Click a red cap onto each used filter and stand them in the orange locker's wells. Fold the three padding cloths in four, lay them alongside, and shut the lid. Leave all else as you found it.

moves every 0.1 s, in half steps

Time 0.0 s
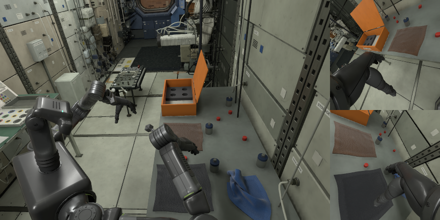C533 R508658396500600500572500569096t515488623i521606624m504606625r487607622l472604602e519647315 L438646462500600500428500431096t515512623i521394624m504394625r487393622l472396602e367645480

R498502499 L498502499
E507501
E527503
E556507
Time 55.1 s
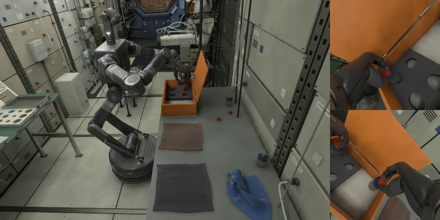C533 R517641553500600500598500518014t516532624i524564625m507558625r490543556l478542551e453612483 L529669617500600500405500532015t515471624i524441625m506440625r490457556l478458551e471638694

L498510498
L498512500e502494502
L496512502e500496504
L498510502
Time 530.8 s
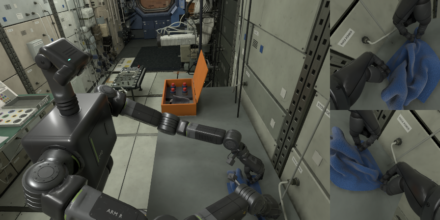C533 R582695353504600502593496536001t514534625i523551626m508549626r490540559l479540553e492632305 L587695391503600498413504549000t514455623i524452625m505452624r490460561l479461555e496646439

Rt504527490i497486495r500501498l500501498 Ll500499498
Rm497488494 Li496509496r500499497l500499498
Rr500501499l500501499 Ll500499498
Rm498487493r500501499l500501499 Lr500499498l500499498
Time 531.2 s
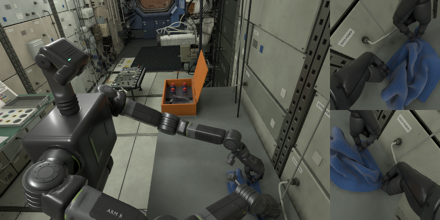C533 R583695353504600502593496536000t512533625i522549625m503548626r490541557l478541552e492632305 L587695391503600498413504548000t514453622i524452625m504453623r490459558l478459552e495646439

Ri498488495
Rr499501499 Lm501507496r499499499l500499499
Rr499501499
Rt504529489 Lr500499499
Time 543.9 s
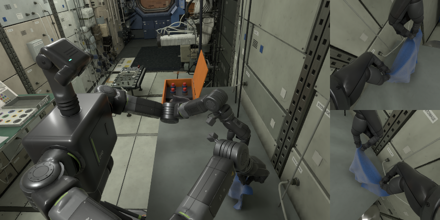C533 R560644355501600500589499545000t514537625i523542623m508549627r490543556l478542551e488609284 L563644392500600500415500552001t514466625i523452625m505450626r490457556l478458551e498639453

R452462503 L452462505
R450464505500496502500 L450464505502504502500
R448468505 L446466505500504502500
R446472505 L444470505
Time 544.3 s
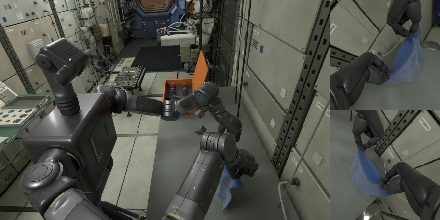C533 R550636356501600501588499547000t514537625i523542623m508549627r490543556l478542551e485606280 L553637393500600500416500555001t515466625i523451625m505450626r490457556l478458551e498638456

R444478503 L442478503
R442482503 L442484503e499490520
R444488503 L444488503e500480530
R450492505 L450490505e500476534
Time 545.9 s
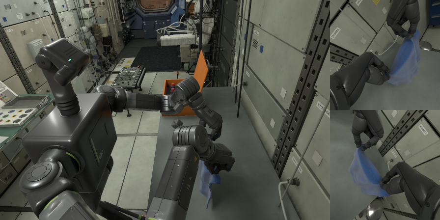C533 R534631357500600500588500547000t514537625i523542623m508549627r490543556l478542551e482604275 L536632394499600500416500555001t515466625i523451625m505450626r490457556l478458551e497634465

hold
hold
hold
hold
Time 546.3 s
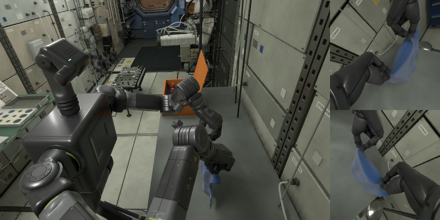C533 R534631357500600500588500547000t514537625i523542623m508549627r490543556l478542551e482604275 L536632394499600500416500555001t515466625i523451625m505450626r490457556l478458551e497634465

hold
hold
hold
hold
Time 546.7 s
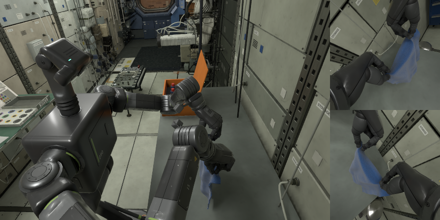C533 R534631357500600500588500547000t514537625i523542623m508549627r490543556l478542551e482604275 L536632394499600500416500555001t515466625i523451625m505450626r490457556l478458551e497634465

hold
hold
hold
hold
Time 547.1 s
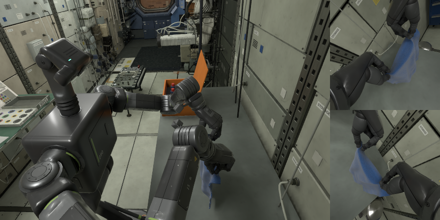C533 R534631357500600500588500547000t514537625i523542623m508549627r490543556l478542551e482604275 L536632394499600500416500555001t515466625i523451625m505450626r490457556l478458551e497634465

hold
hold
hold
hold
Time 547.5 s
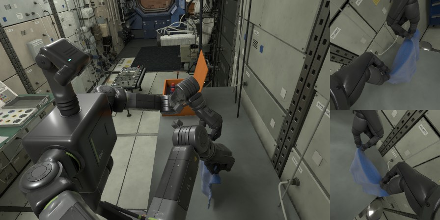C533 R534631357500600500588500547000t514537625i523542623m508549627r490543556l478542551e482604275 L536632394499600500416500555001t515466625i523451625m505450626r490457556l478458551e497634465

hold
hold
hold
hold
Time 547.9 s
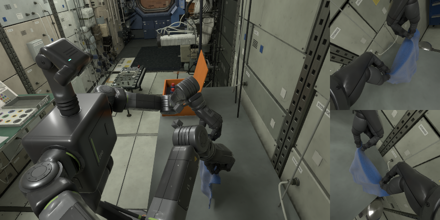C533 R534631357500600500588500547000t514537625i523542623m508549627r490543556l478542551e482604275 L536632394499600500416500555001t515466625i523451625m505450626r490457556l478458551e497634465

hold
hold
hold
hold
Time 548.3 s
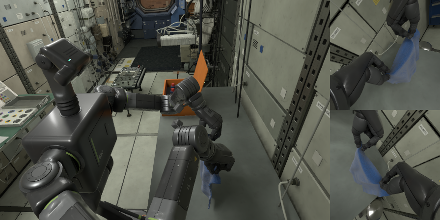C533 R534631357500600500588500547000t514537625i523542623m508549627r490543556l478542551e482604275 L536632394499600500416500555001t515466625i523451625m505450626r490457556l478458551e497634465

hold
hold
hold
hold
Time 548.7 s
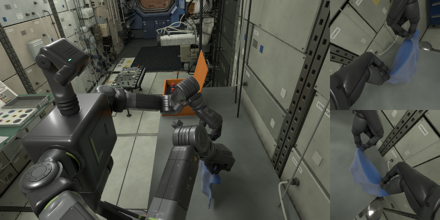C533 R534631357500600500588500547000t514537625i523542623m508549627r490543556l478542551e482604275 L536632394499600500416500555001t515466625i523451625m505450626r490457556l478458551e497634465

hold
hold
B499500500
B493501500
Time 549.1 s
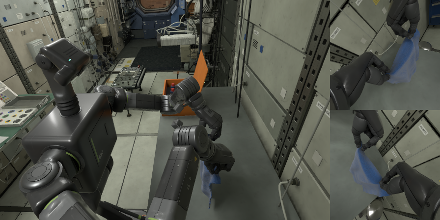C533 R534631357500600501588500547000t514537625i523542623m508549627r490543556l478542551e481604275 L536632394499600500416500555001t515466625i523451625m505450626r490457556l478458551e497634465

B482503500
B470506499
B460507499
L490496505500500498500 B451509499
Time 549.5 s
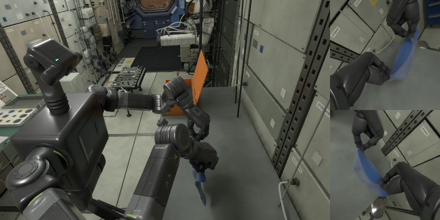C533 R520631360500600501588500547000t514537625i523542623m508549627r490543556l478542551e470604277 L522632397499600500417500555001t515466625i523451625m505450626r490457556l478458551e485634467

B443510499
L500502502 B438511499
L500504502 B436511499
B435512499
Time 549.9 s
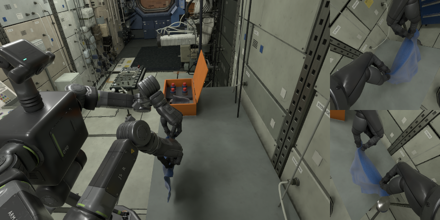C533 R493631366500600501588500547000t514537625i523542623m508549627r490543556l478542551e444604283 L496632403500600500417500555001t515466625i523451625m505450626r490457556l478458551e460634473

B436512499
B440511499
B446509499
B453508499
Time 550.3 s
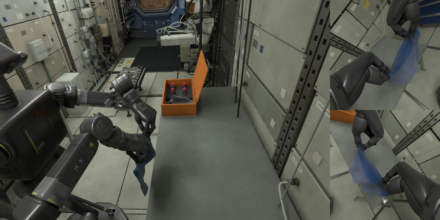C533 R468630372500600500589499546000t514537625i523542623m508549627r490543556l478542551e417604290 L470631409500600500417500556001t515466625i523451625m505450626r490457556l478458551e434634479

B462507499
B471505499
B483503500
hold
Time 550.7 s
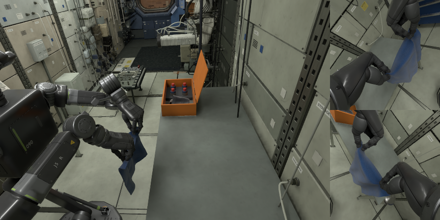C533 R456631374501600500589499546000t514537625i523542623m508549627r490543556l478542551e404604293 L459631412500600500417500556001t515466625i523451625m505450626r490457556l478458551e422634482

hold
hold
hold
hold
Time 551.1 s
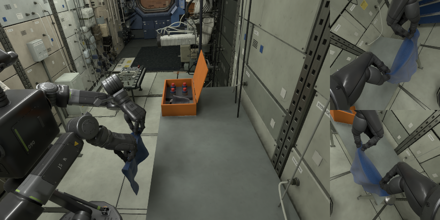C533 R458631374500600501589500546000t514537625i523542623m508549627r490543556l478542551e405604293 L461632411500600500417500556001t515466625i523451625m505450626r490457556l478458551e422634482

hold
hold
hold
L500502500
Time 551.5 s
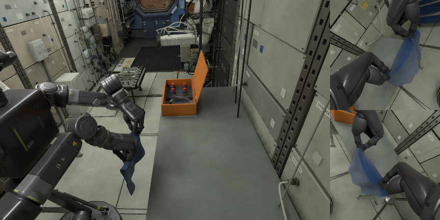C533 R458631374500600500589500546000t514537625i523542623m508549627r490543556l478542551e404604293 L461632411500600500417500556001t515466625i523451625m505450626r490457556l478458551e421634483

hold
hold
hold
hold
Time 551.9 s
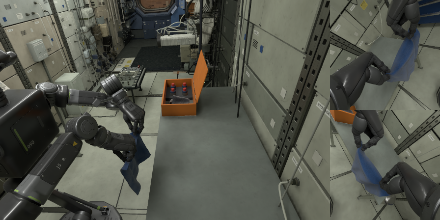C533 R458631374500600500589500546000t514537625i523542623m508549627r490543556l478542551e404604293 L460632411500600500417500556001t515466625i523451625m505450626r490457556l478458551e421634482

hold
hold
hold
hold
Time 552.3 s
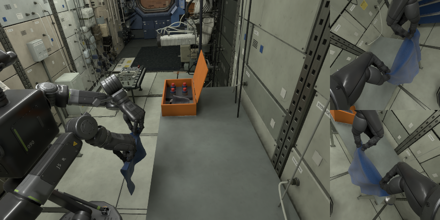C533 R458631374500600500589500546000t514537625i523542623m508549627r490543556l478542551e404604293 L461632411500600500417500556001t515466625i523451625m505450626r490457556l478458551e421634482

hold
hold
hold
hold
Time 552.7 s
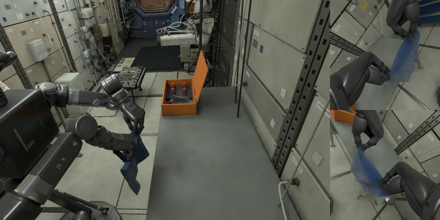C533 R458631374500600500589500546000t514537625i523542623m508549627r490543556l478542551e404604293 L460632411500600500417500556001t515466625i523451625m505450626r490457556l478458551e421634482

R496510500 L496510502
R494520500 L494520502
R490532501 L490532503
R488540501 L488540501
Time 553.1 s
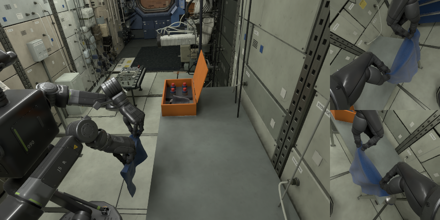C533 R457635374500600500589500546000t514537625i523542623m508549627r490543556l478542551e404606292 L459636412500600500417500556001t515466625i523451625m505450626r490457556l478458551e420636483

R488548501 L486548501
R490554501 L488554501
R490558501 L488558501
R492558501 L492556503
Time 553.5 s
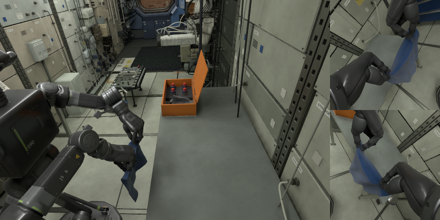C533 R455646374500600501589500546000t514537625i523542623m508549627r490543556l478542551e402611291 L457646411500600500417500556001t515466625i523451625m505450626r490457556l478458551e416642486

R494558500 L496558502
R498556500 L498558500
R504558500 L502558500
R508556499e498518502 L508556499
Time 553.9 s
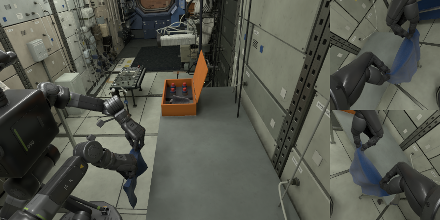C533 R455657374500600500589500546000t514537625i523542623m508549627r490543556l478542551e401617291 L458657411500600500417500556001t515466625i523451625m505450626r490457556l478458551e412648488

R514556499 L514554501
R520552499 L520552501
R528548498498500498500 L528546500500498496500
R534542500498500494500 L534542500500500494500
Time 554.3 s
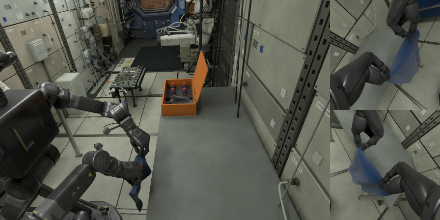C533 R460667374501600500589500546000t514537625i523542623m508549627r490543556l478542551e401621292 L463667411501600500417501555001t515466625i523451625m505450626r490457556l478458551e409652488

R538538497499502492500 L540538499499500492500
R540534497 L542534497500500494500
R544530497500500494500 L544530497500500494500
R546528497499500492500 L546528497500500494500
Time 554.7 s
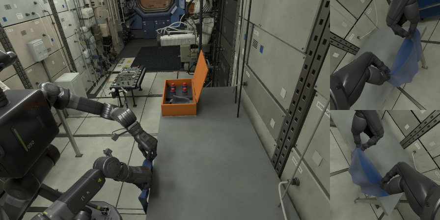C533 R469673373504600499589496546000t514537625i523542623m508549627r490543556l478542551e403625295 L472674411504600500417504556001t515466625i523451625m505450626r490457556l478458551e408653486

R548528497499500492500 L548526499499500492500
R548524497500500494500 L548524499499500492500
R550522497500500494500e513502519 L548520497499500492500
R550518497499500492500e513500519 L550518497499498492500
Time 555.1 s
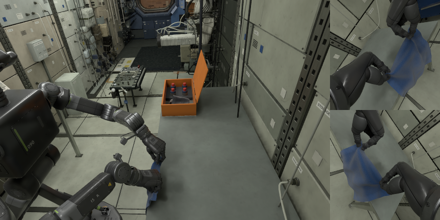C533 R479678373508600499588493546000t514537625i523542623m508549627r490543556l478542551e405627299 L482678410509600500417508555001t515466625i523451625m505450626r490457556l478458551e410653483

R552516496499502490500e513502521 L550516499499498492500
R550514497499502490500 L550514499499500492500
R552512496499502492500 L552510498499500492500
R552510496499500492500 L552510496499498492500
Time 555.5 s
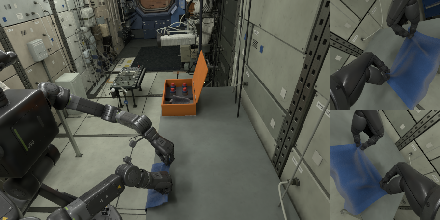C533 R490681372514599499588488545000t514537625i523542622m508549627r490543556l478542551e408628303 L493680409514599499417512555001t515466625i523451625m505450626r490457556l478458551e412652479

R554508496499500492500 L552510496497498490500
R552508496499502492500 L552510498499498490500
R552508498499502490500 L552508498499500490500
R552508496499502490500 L552508496499500492500
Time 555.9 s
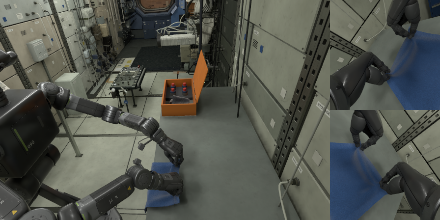C533 R501682371519598498588484545000t514537625i523542622m508549627r490543556l478542551e411629309 L504682409519598499418517554000t515466625i523451625m505450626r490457556l478458551e415650474

R552510496501502490500 L552508496499498492500
R552508496501502490500 L552506496499498490500
R552508496499500492500 L552508498499498490500
R552506496499500492500 L552506498499500490500
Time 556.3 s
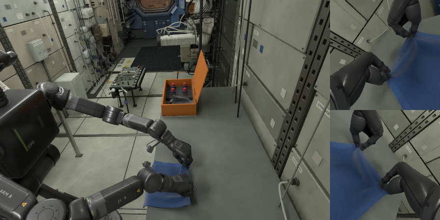C533 R512684371524597499587479544000t514537625i523542622m508549626r490543556l478542551e414630317 L515684408524597499418521553000t515466625i523451625m505450626r490457556l478458551e419647467

R552506496499502490500 L552506498499500492500
R552508496499502490500 L552506496499498490500
R548506497499502490500 L546506497497498490500
R544504497499502490500 L542506497499498492500
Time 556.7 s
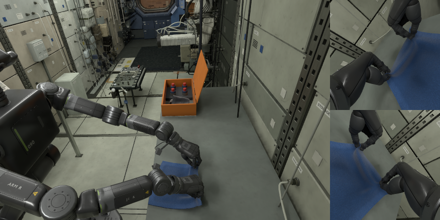C533 R523685370530596498586474543000t514537625i523542622m508549626r490543556l478542551e417630327 L525685407530595498419526552000t515466625i523451625m505450627r490457556l478458551e422642459

R534504498 L534504500500500494500
R524504498500500494500 L524502498500500494500
R512502499 L510502501
L502500500
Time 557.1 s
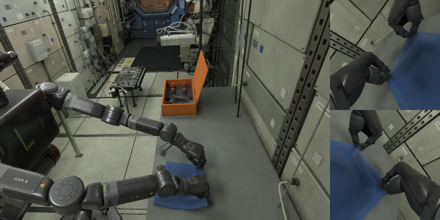C533 R528685370532595498586472543000t514537625i523542623m508549626r490543556l478542551e419630336 L530685407532595498420529552000t515466625i523451625m505450627r490457556l478458551e424637452

hold
hold
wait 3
R494500500
hold
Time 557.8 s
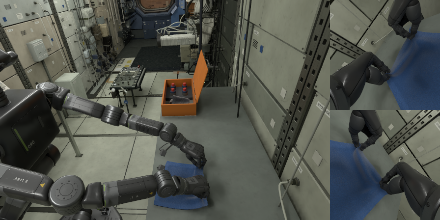C533 R528685370533595498585471543000t514537625i523542623m508549626r490543556l478542551e419630336 L530685407532595498420529552000t515466625i523451625m505450627r490457556l478458551e424637452

R494500498
hold
hold
hold
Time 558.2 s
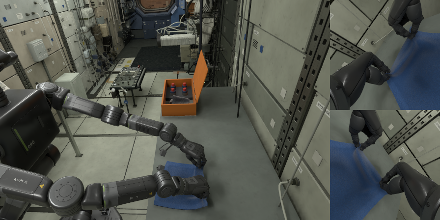C533 R527685369533595498586471543000t514537625i523542623m508549626r490543556l478542551e419630336 L530685407532595498420529552000t515466625i523451625m505450627r490457556l478458551e424637452

R496506502 L496506500
R496512502 L496512500
R496516502 L494516500
R496514500 L494512500
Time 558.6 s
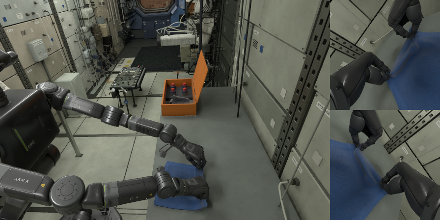C533 R527688370533595498586471543000t514537625i523542623m507549626r490543556l478542551e419631337 L530688407532595498420529552000t515466625i523451625m505450627r490457556l478458551e424637451

L494508500
hold
R496500500
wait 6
Rt503521492i499498499m498491494r500500501 Lt502477492i498507497m500511494r500500501l500500501
Rt502504497i502511503m499507498r500499504l501498502 Lt501494497i501493501m502495498r500502503l501502504
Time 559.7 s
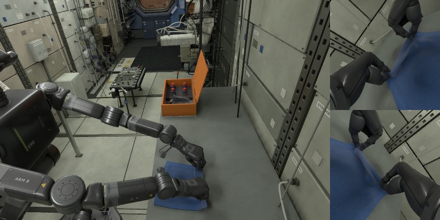C533 R527688370533595498586471543000t514537625i523542623m508549626r490543556l478542551e419631338 L530688407532595498420529552001t515466625i523451625m505450627r490457556l478458551e424638451

Rt501484500i502530504m500524500r500498508l500499505 Lt500513500i501479502m502477500r500501505l501502506
Rt500476500i502533503m499525499r500499506l500498505 Lt500520499i502471500m501472499r500502505l501502507
Rt500476501i500528499m499523500 L496500500500498500500t500522500i500474498m500476499
Rt500488500i499514498m499511499r500500502l500500502 Lt500511500i500486498m500489499r500500502l500501503
